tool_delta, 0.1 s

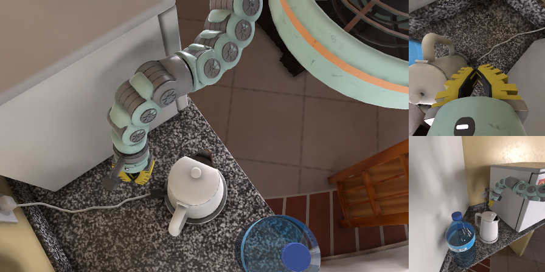R -155 788 135, -8 93 -36, -98 -1 20, 0. Camera 1034, 0 96 28, 100 0 0

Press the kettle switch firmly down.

R492500519500500500500
